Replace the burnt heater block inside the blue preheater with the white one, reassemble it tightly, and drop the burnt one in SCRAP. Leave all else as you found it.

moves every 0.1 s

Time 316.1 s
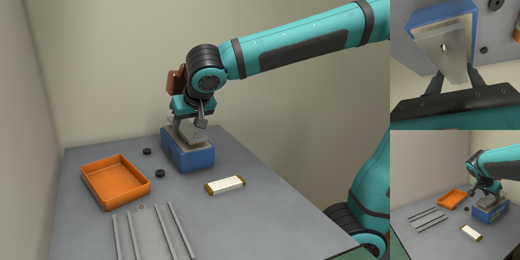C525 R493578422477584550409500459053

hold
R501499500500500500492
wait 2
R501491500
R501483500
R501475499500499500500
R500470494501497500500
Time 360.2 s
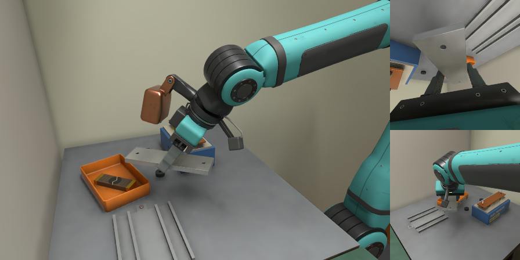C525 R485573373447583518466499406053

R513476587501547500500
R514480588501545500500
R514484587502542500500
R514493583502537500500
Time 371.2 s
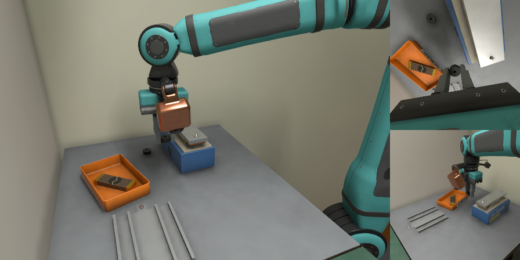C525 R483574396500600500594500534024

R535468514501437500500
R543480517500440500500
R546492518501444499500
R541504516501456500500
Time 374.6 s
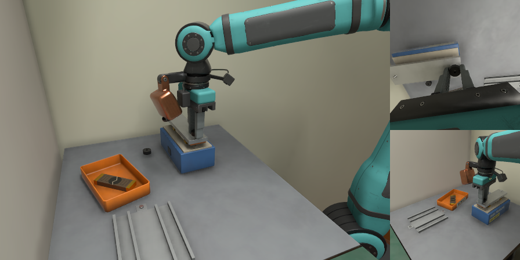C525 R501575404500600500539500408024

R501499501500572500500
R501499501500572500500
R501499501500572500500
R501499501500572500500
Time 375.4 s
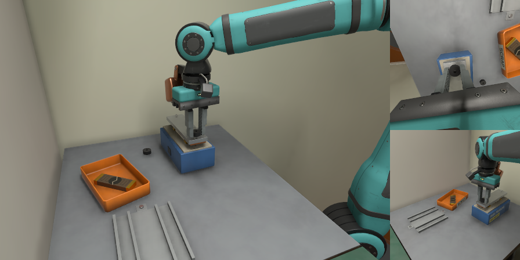C525 R501575404500600500412500452024

R502499501500572500500
R502499500500572500500
R501499500500572500500
R501499500500572500500
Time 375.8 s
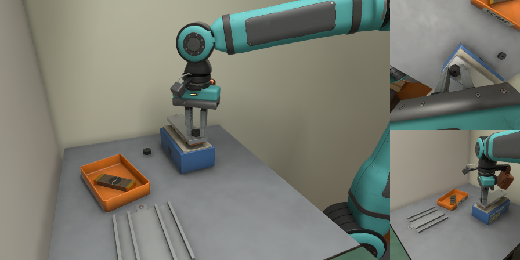C525 R501575404500600500404500527024

R501499500500572500500
R501499500500572500500
R501499500500572500500
R501499500500569500500
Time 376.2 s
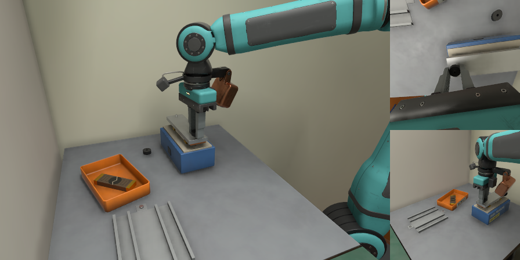C525 R501575404500600500460500592024

R501499500500550500500
R501499500500529500500
hold
hold
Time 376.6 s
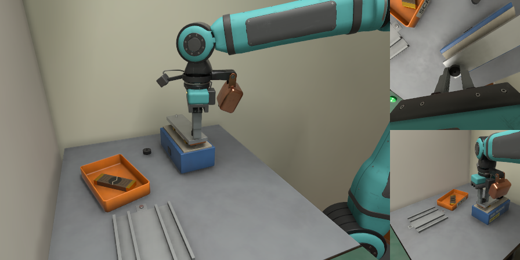C525 R501575404500600500493500600024

hold
hold
R501499500500497500511
R500499500500491500500
R500499500500472500500
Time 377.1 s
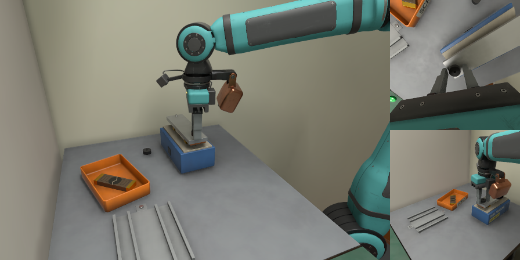C525 R501575404500600500490500600035

R501499500500452500500
R501499500500436500500
R501499500500429500500
R501499500500426500500
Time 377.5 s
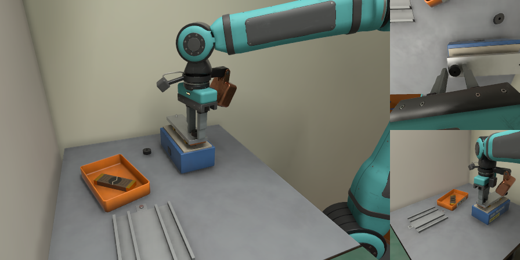C525 R501575404500600500437500578035

R501499500500425500500
R501499500500425500500
R501499500500425500500
R501499500500425501500
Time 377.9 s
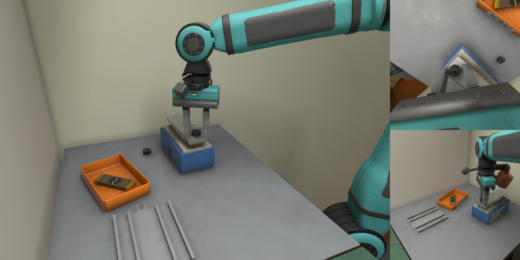C525 R501575404500600500402500518035

R501499500500425501500
R501499500500425501500
R501499500500425500500
R501499499500425500500
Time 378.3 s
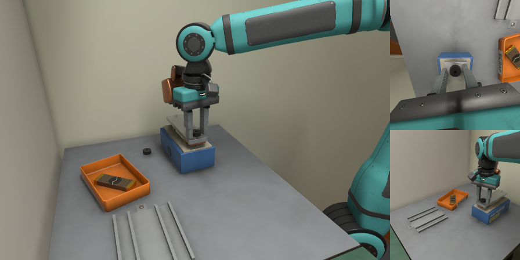C525 R501575404500600500419500441035

R501499499500425500500
R501498500500425500500
R501498500500424500500
R501499500500424500500
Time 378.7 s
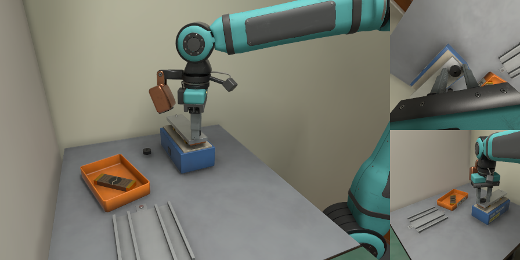C525 R501575404500600500498500400035

R501499500500425500500
R501499500500425500500
R501499500500425500500
R501499500499425500500
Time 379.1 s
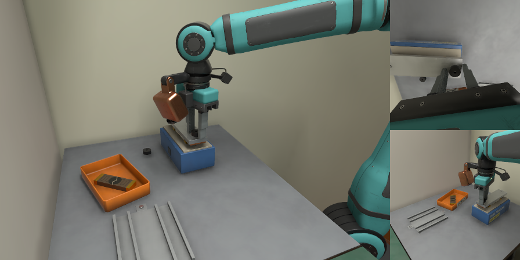C525 R501575404500600501571500430035

R501499500499425500500
R501499500500425500500
R501499500500425500500
R501499500500425500500
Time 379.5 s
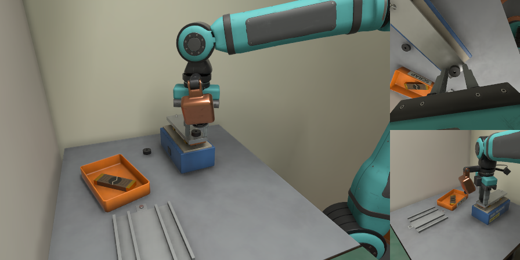C525 R501575404500600500600500504035

R501499500500425500500
R500499500500425500500
R501499500500428500500
R501499500500447500500
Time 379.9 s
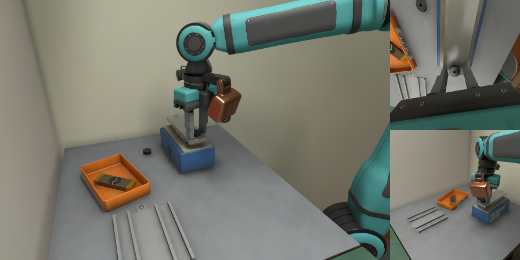C525 R501575404500600500566500575035

hold
hold
R501499500501496500500
hold
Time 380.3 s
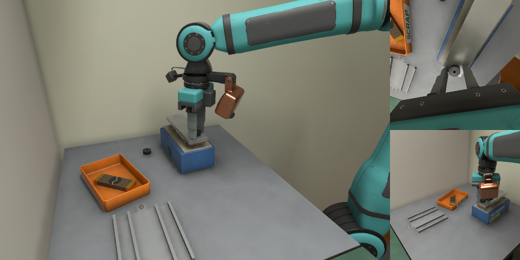C525 R501575404500600500544500590035

hold
R500499499500503500485
R500499499500509500500
R500499499500528500500
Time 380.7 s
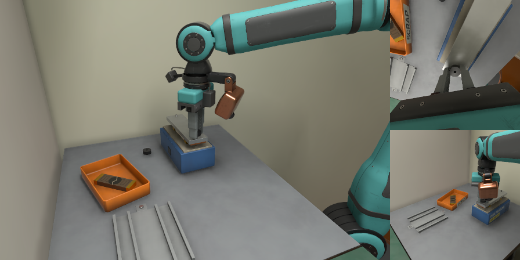C525 R501575404500600500545500589025

R500499499500548500500
R500499499500564500500
R500499499500572500495
R500499499500575500500
